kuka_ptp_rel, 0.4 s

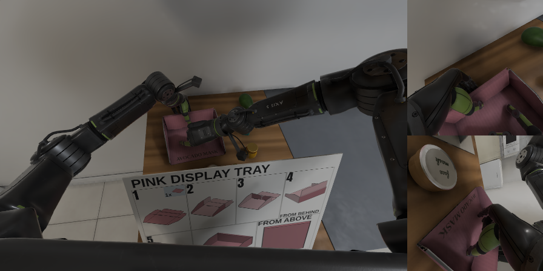R joints 91 18 -131 95 -18 0 57, 460 46 10, 51 24 -82, -42 91 1, 57, tips 6 1 124, 11 101 124, 6 45 63, -11 43 56, -22 42 51. L joints 50 25 -56 86 44 -75 59, 544 74 30, -23 -30 -93, -96 -8 26, 23, tips 15 -23 125, 19 -62 125, 5 -61 126, -12 -60 121, -28 -59 109. Torso joints 458. Base. Head 2 56. Camera 91 2 575, 56 2 -83, 3 -100 0

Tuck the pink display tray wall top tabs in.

R: GRIP(54.1)
R: SET_thumb({thumb_x 0.0, thumb_y -4.8, thumb_z -0.2})
R: SET_index({index_x 0.0, index_y 4.5, index_z -1.2})
R: SET_middle({middle_x 0.0, middle_y -1.1, middle_z 3.2})
R: SET_ring({ring_x 0.2, ring_y -1.3, ring_z 3.6})
R: SET_little({little_x 0.7, little_y -1.2, little_z 2.2})
L: GRIP(43.6)
L: SET_thumb({thumb_x 0.5, thumb_y 7.1, thumb_z -0.4})
L: SET_index({index_x 1.7, index_y -6.0, index_z -0.1})
L: SET_middle({middle_x -1.0, middle_y -6.4, middle_z -0.2})
L: SET_ring({ring_x 0.0, ring_y -7.7, ring_z 0.0})
L: SET_little({little_x -0.1, little_y -8.7, little_z 0.2})
